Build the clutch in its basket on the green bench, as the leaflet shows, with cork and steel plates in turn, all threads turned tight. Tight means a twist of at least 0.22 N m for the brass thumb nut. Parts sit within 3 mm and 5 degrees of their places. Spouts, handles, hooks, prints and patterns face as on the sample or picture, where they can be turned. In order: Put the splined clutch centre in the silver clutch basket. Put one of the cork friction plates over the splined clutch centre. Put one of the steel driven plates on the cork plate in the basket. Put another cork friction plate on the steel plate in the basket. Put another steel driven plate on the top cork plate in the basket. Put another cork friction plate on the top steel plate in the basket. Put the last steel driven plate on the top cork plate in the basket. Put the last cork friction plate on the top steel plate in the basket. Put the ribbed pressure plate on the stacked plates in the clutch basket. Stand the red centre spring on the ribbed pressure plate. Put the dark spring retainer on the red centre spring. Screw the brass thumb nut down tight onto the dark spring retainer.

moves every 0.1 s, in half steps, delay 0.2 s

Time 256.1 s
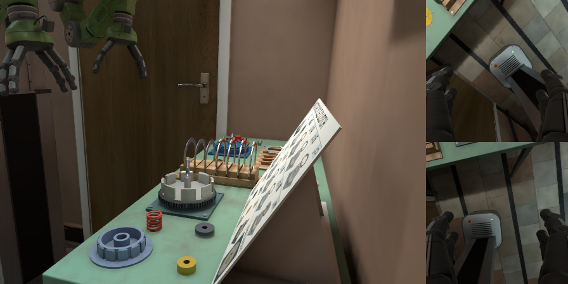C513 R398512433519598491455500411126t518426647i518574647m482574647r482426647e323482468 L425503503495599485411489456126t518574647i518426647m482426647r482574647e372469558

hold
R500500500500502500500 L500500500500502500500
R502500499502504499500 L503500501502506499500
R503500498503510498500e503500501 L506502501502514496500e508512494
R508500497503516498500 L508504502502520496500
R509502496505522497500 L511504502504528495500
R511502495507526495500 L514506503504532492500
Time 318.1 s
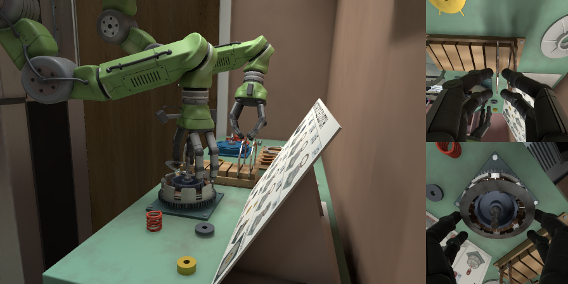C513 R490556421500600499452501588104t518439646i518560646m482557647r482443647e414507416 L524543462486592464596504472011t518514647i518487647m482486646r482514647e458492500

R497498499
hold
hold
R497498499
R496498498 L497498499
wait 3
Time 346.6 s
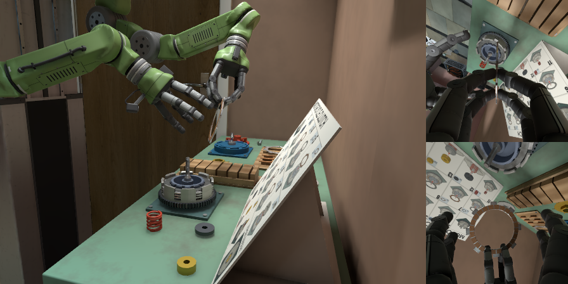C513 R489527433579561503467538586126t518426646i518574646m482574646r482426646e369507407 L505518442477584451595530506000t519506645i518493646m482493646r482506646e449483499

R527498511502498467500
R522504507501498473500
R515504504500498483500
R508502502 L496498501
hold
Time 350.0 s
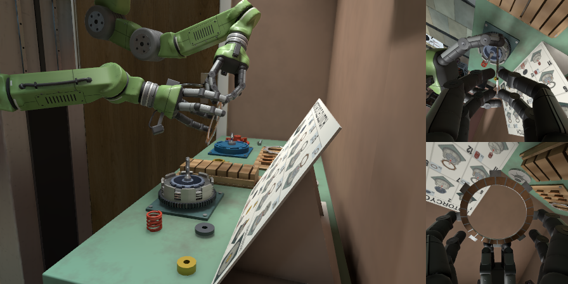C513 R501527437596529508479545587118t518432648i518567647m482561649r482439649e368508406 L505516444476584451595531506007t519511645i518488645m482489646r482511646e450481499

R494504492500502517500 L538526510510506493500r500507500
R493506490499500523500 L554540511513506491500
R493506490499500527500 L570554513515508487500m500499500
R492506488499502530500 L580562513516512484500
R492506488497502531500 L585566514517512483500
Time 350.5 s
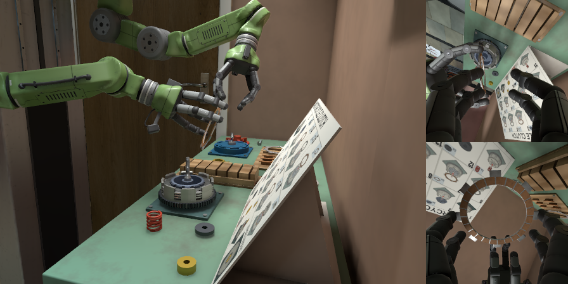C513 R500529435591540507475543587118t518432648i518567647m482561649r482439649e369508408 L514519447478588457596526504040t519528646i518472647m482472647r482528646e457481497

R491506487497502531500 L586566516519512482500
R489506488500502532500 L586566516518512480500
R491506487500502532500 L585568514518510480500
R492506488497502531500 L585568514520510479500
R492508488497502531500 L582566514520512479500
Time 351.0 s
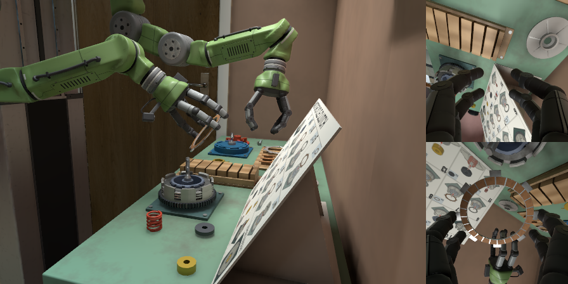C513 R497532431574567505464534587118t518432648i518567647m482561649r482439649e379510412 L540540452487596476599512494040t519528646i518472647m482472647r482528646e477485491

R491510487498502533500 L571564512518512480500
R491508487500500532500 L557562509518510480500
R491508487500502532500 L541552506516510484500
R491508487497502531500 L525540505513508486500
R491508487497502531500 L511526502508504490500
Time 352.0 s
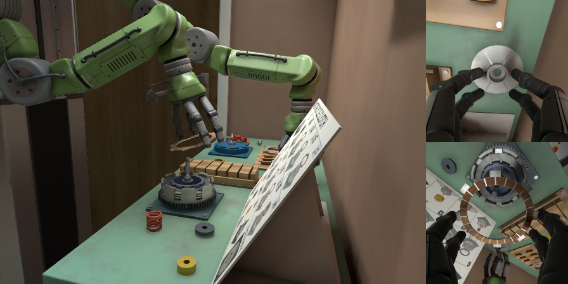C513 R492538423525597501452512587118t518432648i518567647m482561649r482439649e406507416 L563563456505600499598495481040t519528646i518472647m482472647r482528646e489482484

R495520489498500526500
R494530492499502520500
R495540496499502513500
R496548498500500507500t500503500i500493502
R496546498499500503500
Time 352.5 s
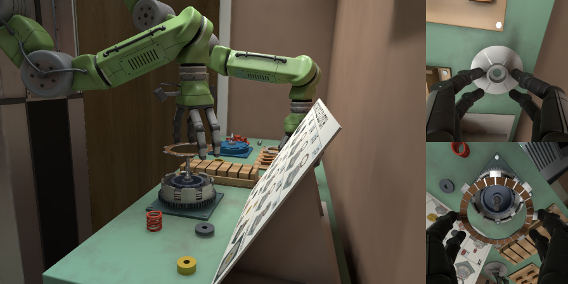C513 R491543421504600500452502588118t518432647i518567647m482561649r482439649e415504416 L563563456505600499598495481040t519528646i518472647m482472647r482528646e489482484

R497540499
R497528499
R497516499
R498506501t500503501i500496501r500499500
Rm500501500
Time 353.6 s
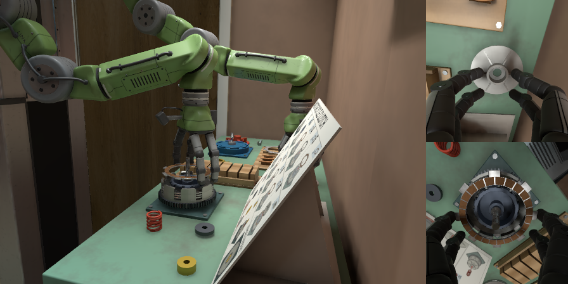C513 R490556420500600500452500588118t518432647i518566647m482561648r482438649e414506416 L563563456505600499598495481040t519528646i518472647m482472647r482528646e489482484

R497528499t500503501i500495501m500501499r500499499 L501532502497500499500
R497522499i500496501m500503499r500497499 L498524501
R500512500m500504500 L497510499
R497506499t500503500i500497500r500497499 L496502501
Rt500502500m500502499
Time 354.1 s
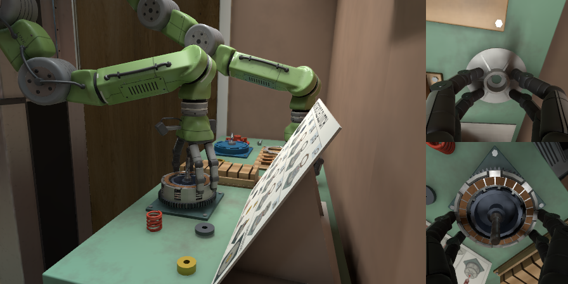C513 R490562420501600500452500588118t518432647i518566647m482561648r482438648e413507416 L564570456505600498598495482040t519528646i518472647m482472647r482528646e493479483

Rm500501499r500498499
Ri500497501
Ri500498501m500501500 L497498499t500498501i500503500m500503500r500498501
Rt500501500i500499500r500501500 Lt500496501i500506500m500505500r500496501
Rt500499500i500501500r500500501 Lt500495500m500505500r500495500
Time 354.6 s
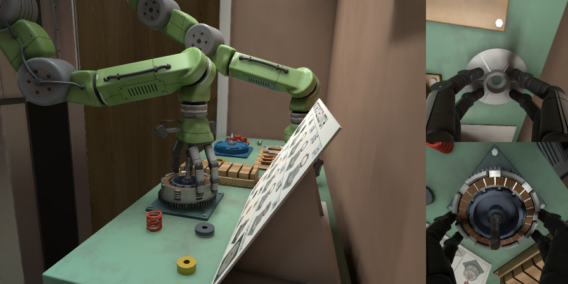C513 R490563420501600500452501588119t518432646i518567646m482564647r482435647e412507416 L564571456505600497598495482040t519528646i518472647m482472647r482528646e493479483

Rt500498500i500501500r500499501 Lt500494500i500506500m500505500r500494500
Rt500498500i500502500m500502500r500498500 Lt500494500i500506500m500505500r500494500
Rt500497500i500502500m500503500r500497500 Lt500495500i500506500m500505500r500494500
Rt500497500i500504500m500505500r500496499 Lt500494500i500506500m500505500r500494500
Rt500499501i500502501m500504500r500496500 Lt500497499i500504499m500504499r500496499
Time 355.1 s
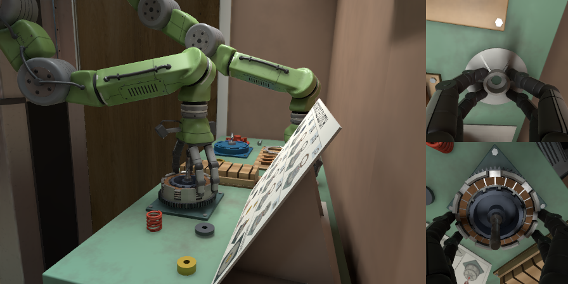C513 R490563420501600500452501588122t518430646i518568646m482565647r482434648e412507416 L564571456505600498598495482026t519521647i518479647m482478647r482522647e493479483

Rm500503500r500497500 Lt500492497i500511496m500511496r500489496
Rr500498500 Lt500488495i500518493m500518493r500482493
Rt500501500 Lt500487494i500519492m500519492r500481492
Lm500518493
hold
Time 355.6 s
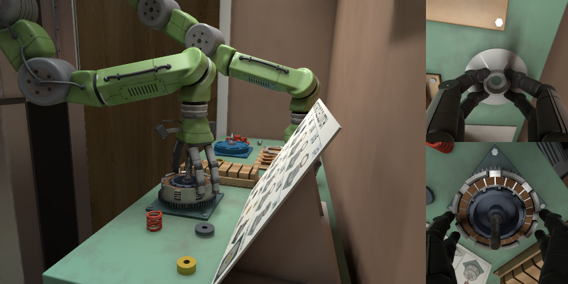C513 R490563420501600500452501588126t518428647i518571647m482571647r482429647e412507416 L564571456505600498598495482019t519517646i518482647m482482646r482519647e493479483

Lt499489496
hold
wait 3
L496494501
hold
hold
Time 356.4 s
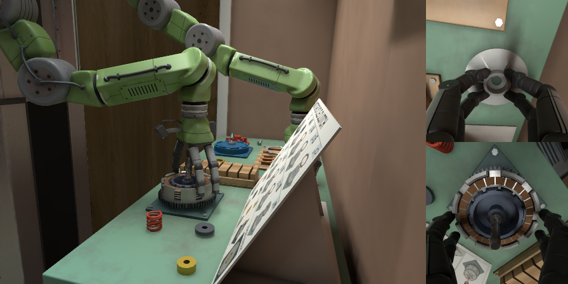C513 R490563420501600500452501588126t518429647i518571647m482571647r482429647e412507416 L564571456505600498598495482019t519517646i518482646m482482646r482518646e493480483

hold
R498492501t500506500i500495500m500495500r500504500
R497482499500498500500t500511500i500489500m500490500r500510500
R498470497500496500500t500511500i500489500m500489500r500510500
R495456493500494500500t500498500i500502500m500490499r500510499
R489440484500490500500t500492500m500490499r500509499
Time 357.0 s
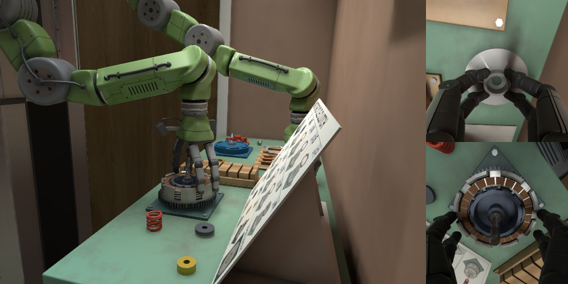C513 R490561420501600500452501587118t518433647i518567647m482566647r482434648e412507416 L564571456505600497598495482019t519517646i518482646m482482646r482518646e493480483

R478432469500486500500m500490500r500510500
R472434452500482500500m500488500r500511500
R463446436498478501500m500488500r500512500
R455470424499476503500m500488500r500511500
R453494418499478503500m500488500r500511500
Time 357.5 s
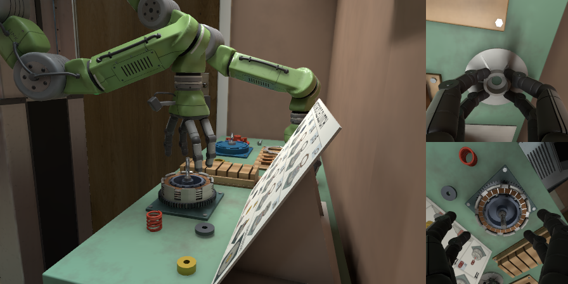C513 R486546414502600500442501582123t518430647i518569647m482550647r482449647e411505415 L564571456505600497598495482019t519517646i518482646m482482646r482518646e493480483

R455522421498478501500m500488500r500512500
R458544429498478501500m500488500r500512500
R467558445498478501500m500488500r500512500
R477562463498478501500m500489500r500513500
R485556479498482501500t500513501i500492502m500495499r500506499
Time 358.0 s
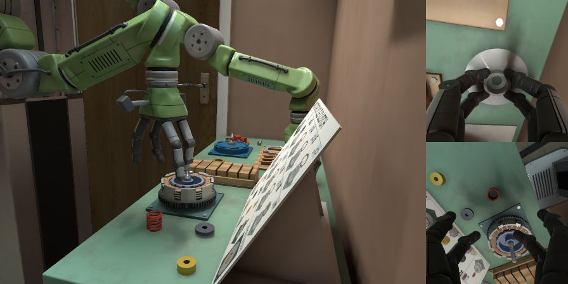C513 R475547393501600501426500568123t518430647i518569647m482532647r482466647e403504412 L563571456505600497598495482019t519517646i518482646m482482646r482518646e493480483

R493544490497486499500t500511500i500498500m500498500r500502500
R496530498499490498500t500514500i500494500m500498500r500503500
R498516501t500513499i500491499
R498506501500498500500t500516500i500490499
Rt500516500i500490499
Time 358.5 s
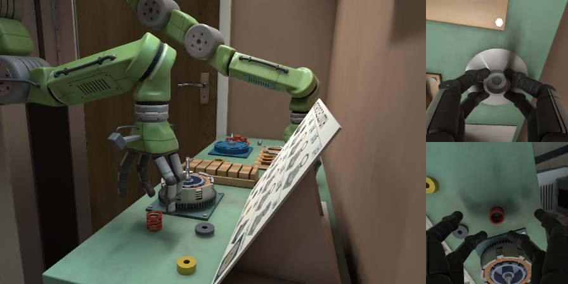C513 R472561387500600500416500555104t518444647i518564647m482523647r482477647e399507413 L564571456505600498598495482019t519517646i518482646m482482646r482518646e493480483

Rt500513500i500489500
Rt500511500i500488500
Rt500512500i500488500
Rt500512500i500488500
Rt500512500i500488500 L497494502
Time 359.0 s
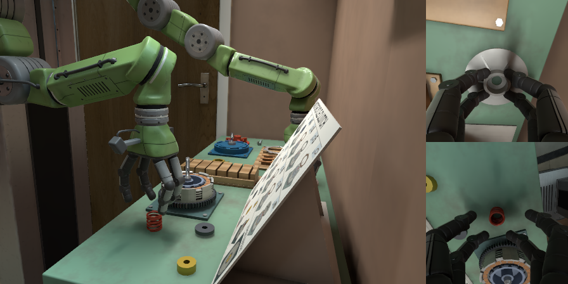C513 R472561387500600500416500554069t518463647i518548647m482522647r482479647e400507412 L563571456505600498598495482019t519517646i518482646m482482646r482518646e493480483

Rt500506500i500488500 L497488502
Rt500504500i500488500 L497478502
Ri500488500 L496466501
Rt500505499i500496499m500495499r500505499 L496448501500496500500
Rt500501500i500494500m500499500r500500499 L493434497500494500500i501518492m501517493r501482493
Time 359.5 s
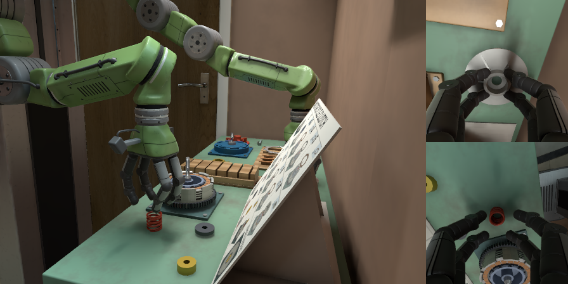C513 R472561387500600500416500555038t518477647i518531647m482522647r482479647e400507413 L563569456505600497598495482019t519517646i518482646m482482646r482518646e491481483

Ri500496500r500499500 L484424494500494500500i501518492m501517493r501482493
Rt500498500m500502500 L472422488500492500500i501518492m501517493r501482493
L456420479501490502500i501517493m501517494r501482493
Rm500501500 L442420472501488502500i501517493m501517494r501482493
L427426465501488502500i501517493m501517494r501482493
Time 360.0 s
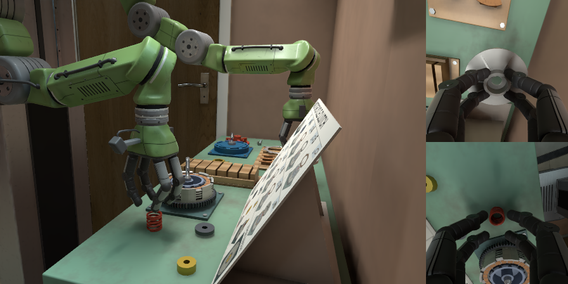C513 R472561387500600500416500555027t518479647i518522647m482520646r482479646e400507412 L560552455506600498599494487019t519517646i518483646m482482646r482518646e485484485

L421434462501488502500i501517493m501517493r501482493
L418446462499488503500i501517493m501517493r501482493
L417460460499488503500i502517493m502517493r502482493
R498500501 L417478460501488502500i502517493m502517494r502482493
L418490462501488502500i502517493m502517494r502482493
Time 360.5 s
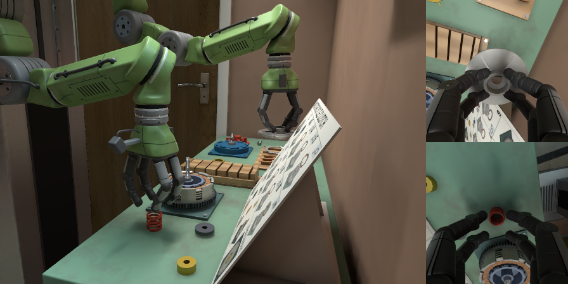C513 R472561387500600500416500555027t518479647i518522647m482521646r482479647e400507412 L542533446506600498600494498019t519517646i518482646m482482646r482518646e471485483

L417498460499488503500i502517493m502517494r502482493
L417498460498488501500i502517493m502517493r502482493
L417500460498486501500i502517493m502517493r502482493
L417500460499486503500i502517493m502517493r502482493
L418504462501488502500i502517493m502517493r502482493
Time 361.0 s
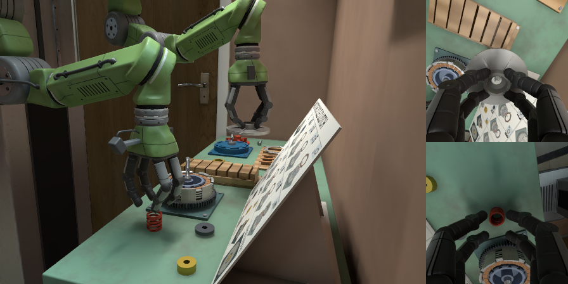C513 R472561387500600500416500555027t518479647i518521647m482521646r482479647e400507412 L520530435506600499599494509019t519517646i518482646m482482646r482518646e458486483

L419508461501488502500i502517493m502517494r502482493
L421518462498488501500i502517493m502517494r502482493
L426526466498490501500i502517493m502517494r502482493
L453518481i502517493m502517493r502482493
Li502517493m502517493r502482493
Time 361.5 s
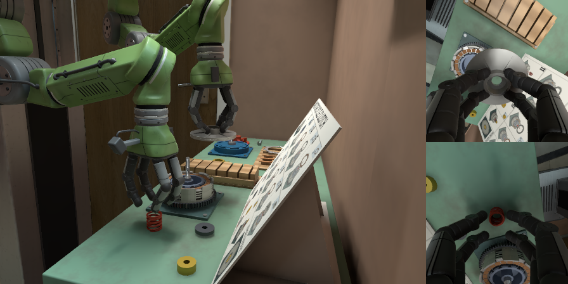C513 R472561387500600500416500555027t518479647i518521647m482521646r482479647e400507412 L496533423506600500597494522019t519517646i518482646m482482646r482518646e447487484

Li502517493m502517493r502482493
Li502517493m502517493r502482493
Li502517493m502517494r502482493
Lt498489496i502517493m502517494r502482493
L498500501i502517493m502517494r502482493
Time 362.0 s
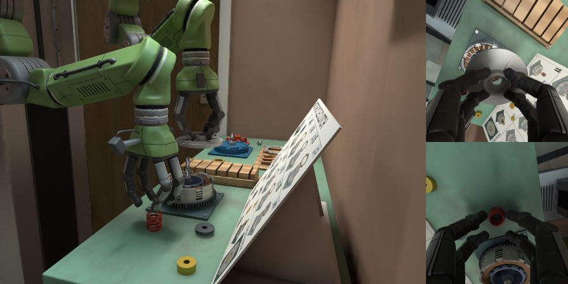C513 R472561387500600500416500555027t518479647i518521647m482521646r482479647e400507412 L493535421506600500597494523019t519517646i518482646m482482646r482518646e446487484

L499502503i502517493m502517493r502482493
L499500503t499489496i502517493m502517493r502482493
Li502517493m502517493r502482493e503506498
Li502517493m502517493r502482493
Li502517493m502517493r502482493
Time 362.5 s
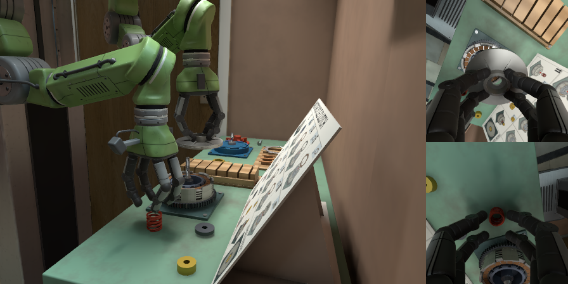C513 R472561387500600500416500555027t518479647i518521647m482521646r482479647e400507412 L493535421506600500597494523019t518517646i518483646m482482646r482518646e446487484

L488504496500498500500i502517493m502517493r502482493
L469520487500494500500i502517493m502517493r502482493
L461526483500494500500i502517493m502517493r502482493
L469520487500496500500i502517493m502517493r502482493
L482512495i502517493m502517493r502482493
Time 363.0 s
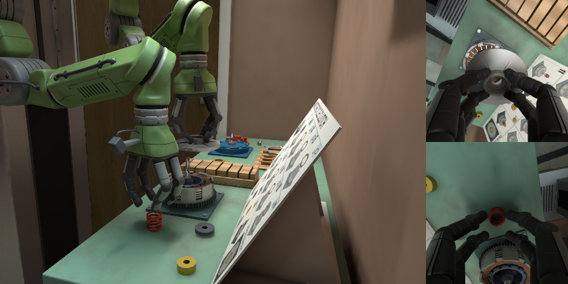C513 R472561387500600500416500555027t518479647i518521647m482521646r482479647e400508412 L489538419506600500597495526019t518517646i518483646m482482646r482518646e445489484

Li502517493m502517493r502482493
Li502517493m502517493r502482493
L498498501i502517493m502517493r502482493
Li502517493m502517493r502482493
R498504501 L498504501i502517493m502517493r502482493
R499514503499500498500 L498512501501498502500i502517493m502517493r502482493
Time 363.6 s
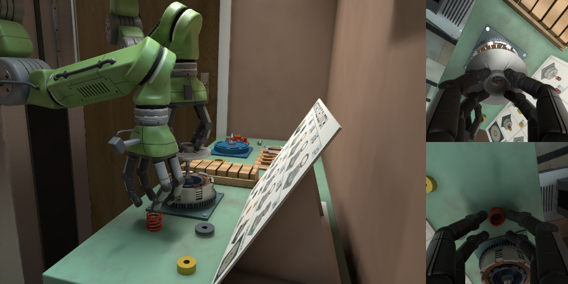C513 R472561387500600500416500555027t518479647i518521647m482521646r482479647e400508412 L486541418506600500596495527019t518517646i518483646m482482646r482518646e444490484

R499524503 L501530502502498503500i502517493m502517493r502482493
R499534503 L501550502i502517493m502517493r502482493
R499532503 L498558501i502517493m502517493r502482493
R498518501 L498554501i502517493m502517493r502482493
R498506501 L498538501i502517493m502517493r502482493
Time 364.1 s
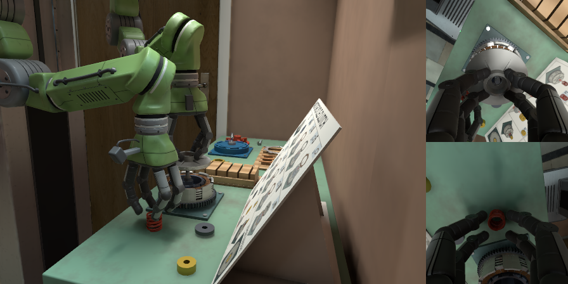C513 R472568387500600500416500554027t518479647i518521647m482521646r482479647e399509413 L486549418504600502596496528019t518517646i518483646m482482646r482518646e444493483

L498522504i502517493m502517493r502482493
R497498502498500501500 L497510502i502517493m502517493r502482493
Li502517493m502517494r502482493
R498500501 Li502517493m502517494r502482493
Li502517493m502516494r502482493
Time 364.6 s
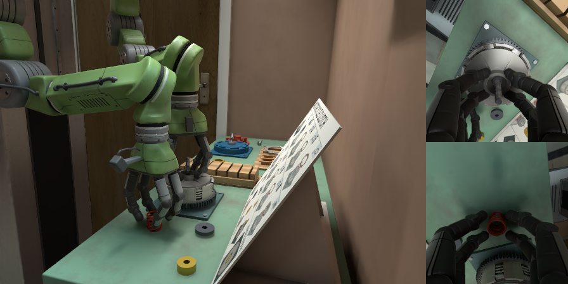C513 R472569388500600500416500555027t518479647i518521647m482521646r482479647e399509413 L486557418504600501596496528019t518518646i518483646m482482646r482518646e444495483

Li502517494m502517494r502482493
R498498501t500505500i500495500m500496500r500505500 Lt500494498i501509497m501509497r501491497
Lt500501500i500501500m500501500r500499500
Rt500505500i500495500m500496500r500505500 L498500501i500499500m500499500r500501500
Rt500505500i500495500m500495500r500505500 L498500501t500501500i500498500m500498500r500501500
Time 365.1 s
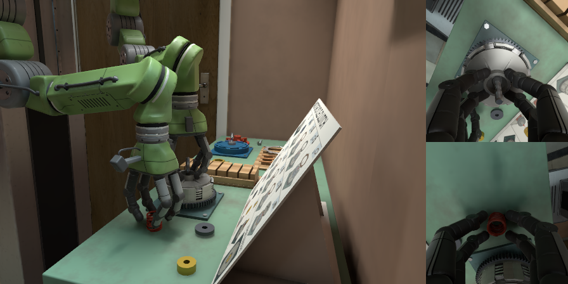C513 R472569388500600499416500555023t518481647i518520647m482520646r482480647e399509413 L486557418504600501596496528019t519518646i518482646m482482646r482519646e444495484

Rt500504500i500495500r500505500 Lt500502500i500498500m500498500r500501500
Rm500496500 Lt500502500i500497500m500497500r500502500
Rt500504499i500494498m500495499r500506498 Lt499509500i500491500m500491500r500508500
Rt500506498i500492497m500492497r500509497 Lt499509499i500489499m500492500r500509499
Rt500503499i500495498m500495498r500505498 Lt500506500i500489500r500506500
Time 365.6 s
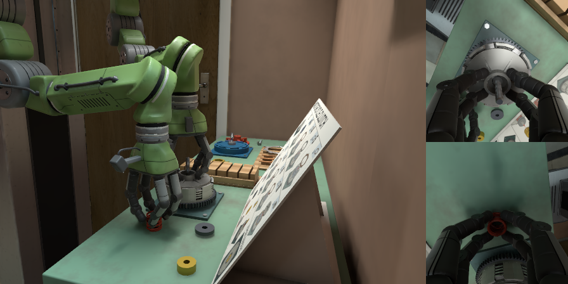C513 R472569388500600499416500555009t518487647i518513647m482514647r482487647e399509413 L486557418504600501596496527028t519523647i518478646m482477646r482523647e444495483

Rt500502499r500504498 Lr500502500
Rm500498499r500503499 Lt500499500i500500501r500499500
Ri500498499r500502499 Lt500499500
Li500503500
Li500503500m500500501
Rr500503498
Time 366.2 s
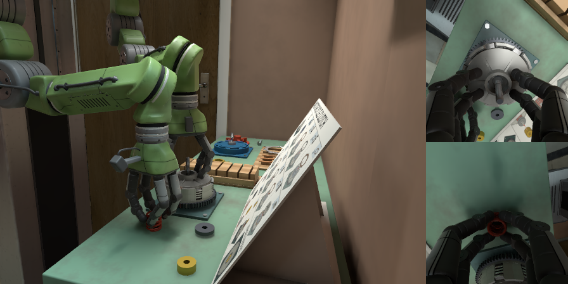C513 R472569388500600499416500555005t519489646i518511646m482512645r482489646e399509413 L486557418504600501596496527042t518528646i518470647m482471646r482529646e444494483

Rt500502499i500496498m500497499r500504498 Lm500501500
Rm500496499r500505498
R501498502t500503499i500495498m500495498 Li500499500
Ri500495498r500506498 Li500499500
Ri500494498m500495498
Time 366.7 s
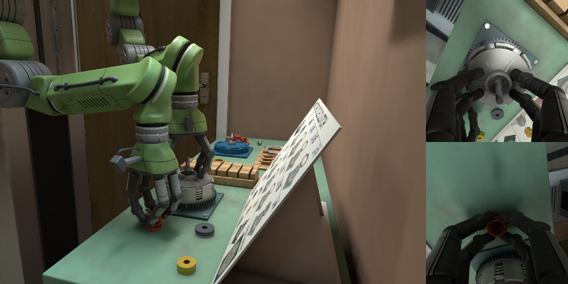C513 R472569388500600499416500555005t519490646i518510645m482511645r482489645e399509413 L486557418504600501596496527039t519528646i518473646m482472646r482528646e444495483

Rt500503499m500495498
hold
R498496501i500496498
R498490501t499502499m500496499r500505498 L498492501
R499482503t499501499i500497499m500497499r500504498 L499484503500502500500i500499500
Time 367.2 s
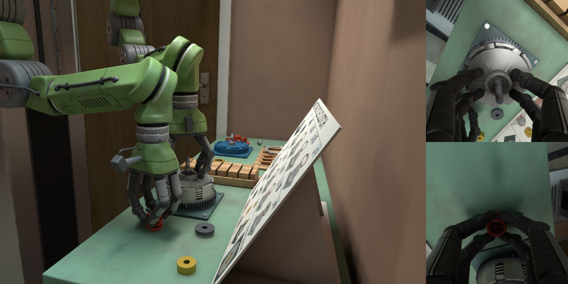C513 R472569388500600499416500554003t519490645i518510645m482511645r482490645e399509413 L486557418504600501596496527040t519528646i518472646m482472646r482528646e444495483

R501468504500496500500 L501468504497504499500
R501452509500490500500m500497499r500504499 L501456512493506500500
R508436522500484500500t500503499i500495498m500495498r500506498 L504450524487508499500
R515424536500478500500i500494498m500494498r500507498 L508450540483512500500
R523418555500472500500t500504499r500507497 L516462562478516500500
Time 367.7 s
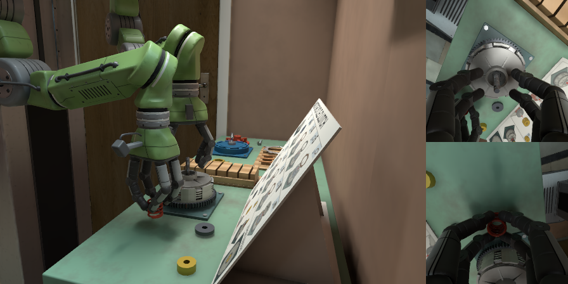C513 R473559389500600499413501549004t519490645i518510645m482511645r482489646e400507413 L487548420504600496597497523041t519528646i518471646m482472646r482528646e443493488

R529420567500470500500 L522478577477518501500
R536432577500468500500t500503499i500495498m500495498r500506498 L524498588476520500500
R537446579500470500500t500501499i500497498m500497498r500504498 L526514594476520500500
R533466572501472502500t499500500i500498499m500499499r500502499 L526532594476518500500
R528484561503476501500t499499500i500499500m500501500r500501500 L525542589477518499500
